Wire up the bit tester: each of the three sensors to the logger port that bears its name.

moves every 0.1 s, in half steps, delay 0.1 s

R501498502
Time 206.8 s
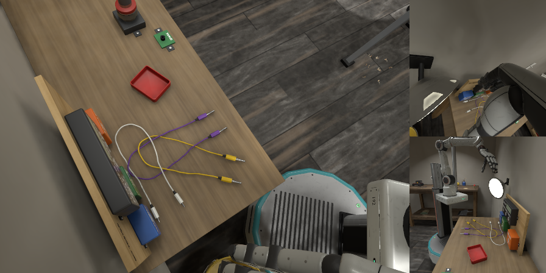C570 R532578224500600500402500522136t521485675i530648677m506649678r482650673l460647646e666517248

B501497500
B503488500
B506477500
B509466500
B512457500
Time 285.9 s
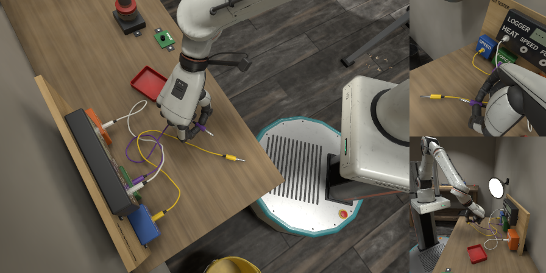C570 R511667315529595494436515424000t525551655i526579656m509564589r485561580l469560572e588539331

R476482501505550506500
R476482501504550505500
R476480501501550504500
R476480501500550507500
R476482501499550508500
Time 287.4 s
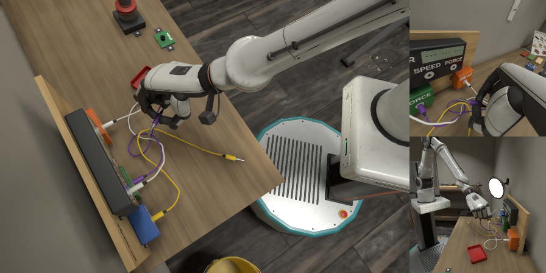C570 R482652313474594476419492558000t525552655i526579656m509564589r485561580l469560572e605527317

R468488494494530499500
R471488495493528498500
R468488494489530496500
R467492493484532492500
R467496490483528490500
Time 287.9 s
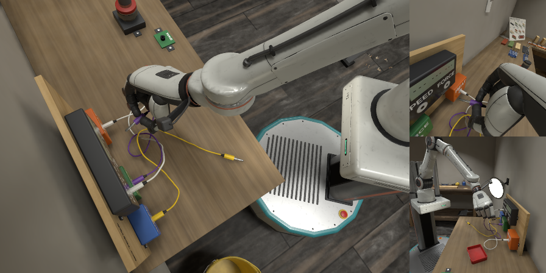C570 R472650312471592476439501579000t525552655i526579656m509564589r485561580l469560572e599531313

R468498487485520494500
R477500490490512497500
R489500496494504499500
hold
Rt501515492i502487493r500501499
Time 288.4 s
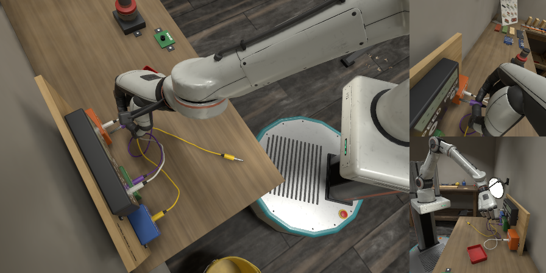C570 R467650309471591471448510585000t525552655i526579656m509564589r485561580l469560572e594534312

Rt501511495i502491496m500501499
R499498498500502503500t500508496i501493497
R494498495496508505500
R488500491495510506500
R487500492498508507500m500499501
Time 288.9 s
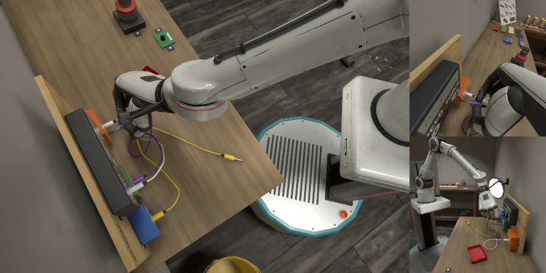C570 R465650308467590471451511587000t525551655i526579657m509565588r485561579l469560572e593535311

R485498494
R486498491498502501500
R490498493
R496498498
hold
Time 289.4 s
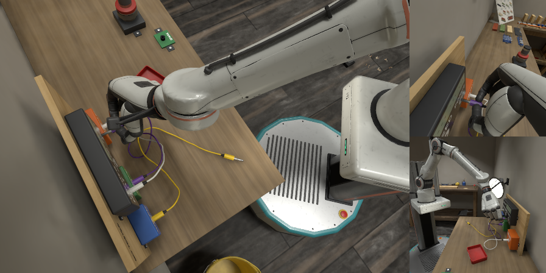C570 R461650306466589471453511588000t525551655i526579657m509564589r485561579l469560572e591537310

hold
Rt501509496i502491496
R502498499t501512494i502489494
R495498496i502488494
R488496494t501513494
R488496494500502500500
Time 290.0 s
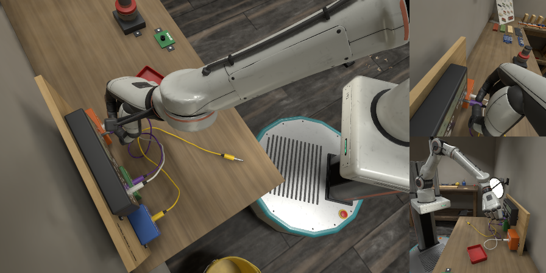C570 R460650305466589471453511588000t525551654i526579657m509564589r485561579l469560572e590538310

R488498491500504500500t502516493i503485492
R487498490501504502500t504518491i504483490
R490498493501504502500t504521489i504481489
R490496493500504500500t505523488i505479488
R487496492500504500500t505525486i505477486
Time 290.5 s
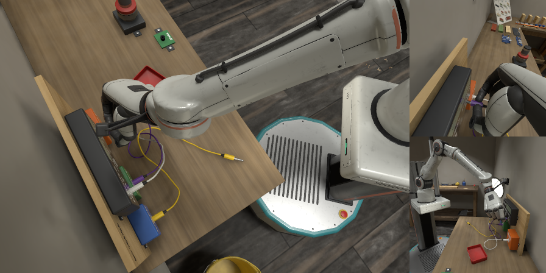C570 R458650304464589472457510590000t523552654i526579657m509564589r485561579l469560572e588540308

R486498491500504500500t506527485i505476485
R482498489t506526486i506475484
R480498487500504500500
R483498490500504500500
R484498492500504500500
